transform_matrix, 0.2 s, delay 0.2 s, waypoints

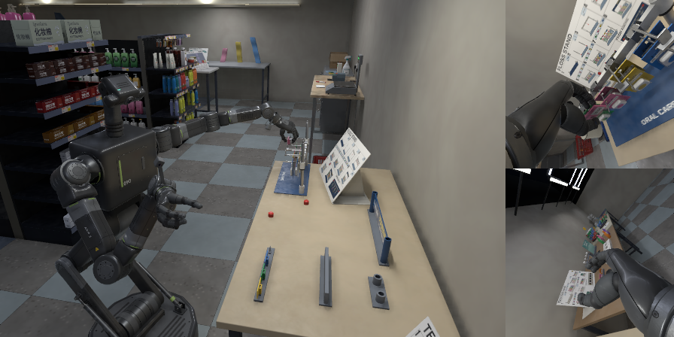R 523 -242 349, 100 -3 5, -3 -100 -3, 54, tips 15 12 124, 24 81 125, 7 81 125, -10 40 66, -21 40 60. L 408 833 210, -3 42 -91, -97 -24 -8, 26, tips 15 -27 124, 24 -67 126, 7 -67 125, -10 -40 64, -22 -40 57. Base. Camera 1026 -887 827, -40 82 -40, 90 44 1
right matrix: -0.047 -0.031 0.998 0.523 -0.024 -0.999 -0.032 -0.242 0.999 -0.025 0.046 0.349; gripper: 0.054; thumb: 0.015 0.012 0.124; index: 0.024 0.081 0.125; middle: 0.007 0.081 0.125; ring: -0.010 0.040 0.066; little: -0.021 0.040 0.060
left matrix: 0.255 -0.967 -0.029 0.408 -0.874 -0.243 0.421 0.833 -0.415 -0.082 -0.906 0.210; gripper: 0.026; thumb: 0.015 -0.027 0.124; index: 0.024 -0.067 0.126; middle: 0.007 -0.067 0.125; ring: -0.010 -0.040 0.064; little: -0.022 -0.040 0.057
base: 0.000 0.000 0.000

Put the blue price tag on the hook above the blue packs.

right matrix: -0.046 -0.031 0.998 0.524 -0.024 -0.999 -0.032 -0.242 0.999 -0.025 0.046 0.349; middle: 0.006 0.081 0.125
left matrix: 0.256 -0.966 -0.024 0.413 -0.869 -0.241 0.431 0.802 -0.423 -0.089 -0.902 0.260; thumb: 0.016 -0.027 0.124; index: 0.024 -0.068 0.126; middle: 0.006 -0.068 0.125; ring: -0.010 -0.040 0.065; little: -0.022 -0.040 0.058
base: 0.000 0.000 0.001
